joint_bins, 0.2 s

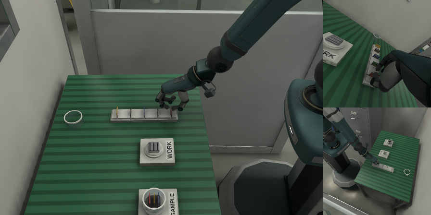R joints -5 15 135 -13 11, 526 60 34, 10 12 -99, 99 -7 9, 0, tips 18 36 107, 19 58 108, 6 43 74. Torso joints 517. Base. Camera 455 721 713, 10 -70 -71, -99 -16 1

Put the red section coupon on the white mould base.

128 132 128 124 128 1 128 128 128 128 125 128 128 128 128 128 128 128 128
